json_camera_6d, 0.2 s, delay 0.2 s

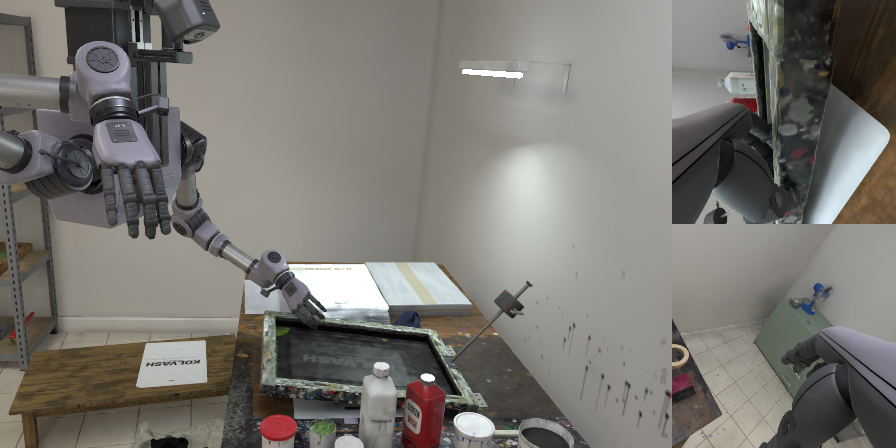R -271 -9 787, -1 96 27, 56 23 -80, 96, tips 15 -12 123, 26 105 124, 5 106 125, -16 106 122, -40 102 103. L -62 290 1662, 70 68 23, -11 -22 97, 26, tips 13 -29 124, 23 -70 126, 5 -71 126, -12 -62 122, -31 -63 110. Base. Camera 1667, 6 -96 -28
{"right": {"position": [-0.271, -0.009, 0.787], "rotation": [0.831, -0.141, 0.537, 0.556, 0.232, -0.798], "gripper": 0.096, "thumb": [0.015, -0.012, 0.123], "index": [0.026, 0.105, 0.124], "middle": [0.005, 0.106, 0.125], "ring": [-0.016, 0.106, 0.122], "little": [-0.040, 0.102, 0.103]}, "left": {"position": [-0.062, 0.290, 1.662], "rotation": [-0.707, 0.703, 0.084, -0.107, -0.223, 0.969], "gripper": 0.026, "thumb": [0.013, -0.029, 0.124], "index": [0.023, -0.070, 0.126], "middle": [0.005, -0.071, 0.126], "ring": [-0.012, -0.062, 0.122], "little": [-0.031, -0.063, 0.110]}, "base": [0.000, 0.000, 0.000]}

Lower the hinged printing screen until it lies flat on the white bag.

{"right": {"position": [-0.271, -0.009, 0.787], "rotation": [0.831, -0.141, 0.538, 0.556, 0.233, -0.798], "gripper": 0.096, "thumb": [0.015, -0.012, 0.123], "index": [0.026, 0.105, 0.124], "middle": [0.005, 0.106, 0.125], "ring": [-0.016, 0.106, 0.122], "little": [-0.040, 0.102, 0.103]}, "left": {"position": [-0.069, 0.318, 1.670], "rotation": [-0.666, 0.739, 0.098, -0.103, -0.221, 0.970], "gripper": 0.012, "thumb": [0.022, -0.070, 0.103], "index": [0.021, -0.042, 0.115], "middle": [0.005, -0.053, 0.119], "ring": [-0.012, -0.062, 0.122], "little": [-0.032, -0.063, 0.110]}, "base": [0.000, 0.000, 0.000]}
